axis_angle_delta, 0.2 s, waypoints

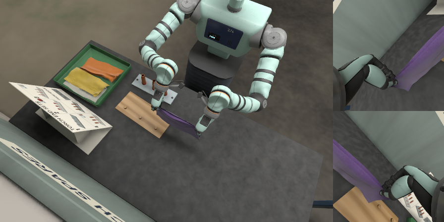R 589 -91 203, 0 0 -100, 100 -1 0, 0, tips 13 24 105, 18 36 103, 3 37 104. L 591 122 202, 0 0 -100, -100 1 0, 0, tips 13 -23 105, 17 -35 103, 4 -35 104. Base. Camera 921 131 1028, -38 -20 -91, -50 87 2

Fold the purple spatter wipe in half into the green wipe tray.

right position: 0.0 0.0 0.0; thumb: 0.3 2.8 -1.1; index: -0.3 -1.4 -0.8; middle: 0.1 -0.7 -0.4
left position: 0.0 0.0 0.0; thumb: 0.3 -3.1 -1.2; index: -0.2 1.2 -0.7; middle: 0.1 0.6 -0.4
base: -1.1 -6.5 0.0
